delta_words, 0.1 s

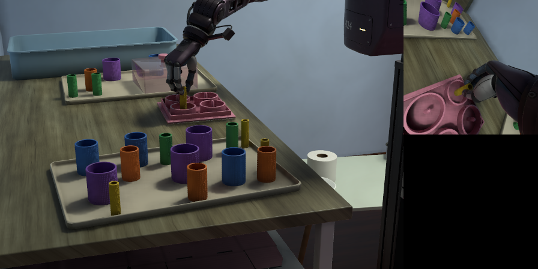R -53 400 1420, -1 100 0, -75 -1 -67, 9, tips 14 28 104, 21 49 105, 6 50 105, -8 35 47, -18 35 43. Base. Camera 475, -1 34 94, 100 2 0

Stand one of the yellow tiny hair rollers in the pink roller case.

R down 5 close 9t501512496i498495498m500493497r500500500l500499501 B500500500
